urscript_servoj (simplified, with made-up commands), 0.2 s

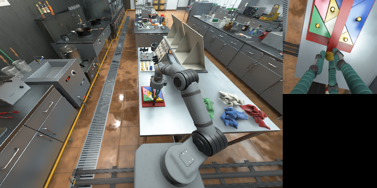R joints 61 -81 49 68 -21 74 118, 573 24 972, 0 0 -100, 88 -48 0, 26. Torso joints 803. Base. Camera 18 166 1635, 66 -2 -75, -3 -100 0
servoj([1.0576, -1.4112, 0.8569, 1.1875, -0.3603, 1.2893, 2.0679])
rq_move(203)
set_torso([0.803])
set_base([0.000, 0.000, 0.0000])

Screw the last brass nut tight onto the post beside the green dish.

servoj([1.0532, -1.4107, 0.8574, 1.1866, -0.3638, 1.2911, 2.0701])
rq_move(222)
set_base([0.000, 0.000, 0.0001])
